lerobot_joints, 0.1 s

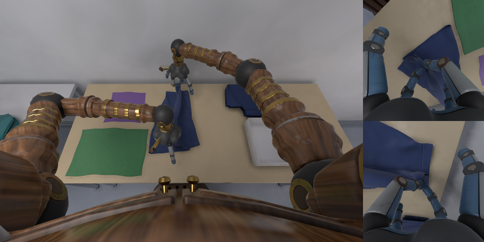R joints 10 70 -91 55 74 -78 89, 805 -7 917, -1 0 -100, 74 -68 -1, 0, tips 0 -11 173, 115 0 177, 1 9 172, -116 0 177. L joints 40 65 -116 134 54 -90 21, 380 57 944, 0 0 -100, -20 98 0, 0, tips 0 8 176, 115 0 177, 0 -10 176, -116 0 177. Torso joints 480. Base. Camera 103 -1 1705, 46 -2 -89, -3 -100 0
{"right_j1.pos": 10.1, "right_j2.pos": 69.7, "right_j3.pos": -91.0, "right_j4.pos": 55.2, "right_j5.pos": 73.9, "right_j6.pos": -78.1, "right_j7.pos": 89.4, "right_grip.pos": 0, "right_thumb_x.pos": 0.0, "right_thumb_y.pos": -10.7, "right_thumb_z.pos": 173.5, "right_index_x.pos": 115.4, "right_index_y.pos": 0.4, "right_index_z.pos": 176.9, "right_middle_x.pos": 1.2, "right_middle_y.pos": 8.6, "right_middle_z.pos": 171.7, "right_ring_x.pos": -115.7, "right_ring_y.pos": 0.0, "right_ring_z.pos": 176.9, "left_j1.pos": 40.3, "left_j2.pos": 65.3, "left_j3.pos": -116.4, "left_j4.pos": 133.8, "left_j5.pos": 54.1, "left_j6.pos": -89.8, "left_j7.pos": 21.2, "left_grip.pos": 0, "left_thumb_x.pos": 0.0, "left_thumb_y.pos": 8.4, "left_thumb_z.pos": 176.0, "left_index_x.pos": 115.3, "left_index_y.pos": -0.3, "left_index_z.pos": 177.0, "left_middle_x.pos": -0.5, "left_middle_y.pos": -9.7, "left_middle_z.pos": 175.6, "left_ring_x.pos": -115.7, "left_ring_y.pos": 0.0, "left_ring_z.pos": 177.2, "t1.pos": 479.6, "forward.pos": 0.0, "left.pos": 0.0, "turn_left.pos": 0.0}

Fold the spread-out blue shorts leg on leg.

{"right_j1.pos": 8.6, "right_j2.pos": 69.2, "right_j3.pos": -92.1, "right_j4.pos": 53.0, "right_j5.pos": 74.5, "right_j6.pos": -76.1, "right_j7.pos": 89.2, "right_grip.pos": 0, "right_thumb_x.pos": 0.0, "right_thumb_y.pos": 7.2, "right_thumb_z.pos": 160.5, "right_index_x.pos": 115.7, "right_index_y.pos": 0.3, "right_index_z.pos": 176.9, "right_middle_x.pos": 0.3, "right_middle_y.pos": -16.6, "right_middle_z.pos": 152.0, "right_ring_x.pos": -115.8, "right_ring_y.pos": 0.0, "right_ring_z.pos": 176.9, "left_j1.pos": 43.2, "left_j2.pos": 65.0, "left_j3.pos": -119.7, "left_j4.pos": 133.1, "left_j5.pos": 51.7, "left_j6.pos": -87.8, "left_j7.pos": 20.6, "left_grip.pos": 0, "left_thumb_x.pos": 0.0, "left_thumb_y.pos": -15.0, "left_thumb_z.pos": 158.3, "left_index_x.pos": 115.3, "left_index_y.pos": -0.3, "left_index_z.pos": 177.0, "left_middle_x.pos": 0.4, "left_middle_y.pos": 23.3, "left_middle_z.pos": 148.7, "left_ring_x.pos": -115.6, "left_ring_y.pos": 0.0, "left_ring_z.pos": 177.3, "t1.pos": 479.5, "forward.pos": 0.0, "left.pos": 0.0, "turn_left.pos": 0.0}
